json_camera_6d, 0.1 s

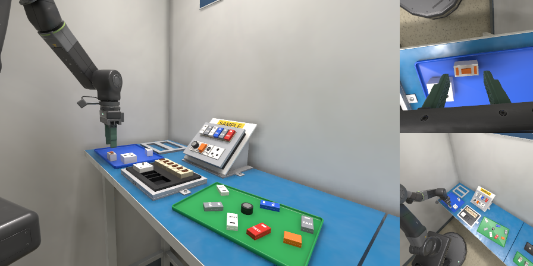R -329 36 759, -3 98 17, -61 -16 78, 52. Camera 248, 4 -98 -17
{"arm": {"position": [-0.329, 0.036, 0.759], "rotation": [-0.791, 0.077, -0.607, -0.610, -0.156, 0.777], "gripper": 0.052}}

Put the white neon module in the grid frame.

{"arm": {"position": [-0.328, 0.042, 0.760], "rotation": [-0.792, 0.077, -0.606, -0.610, -0.156, 0.777], "gripper": 0.052}}
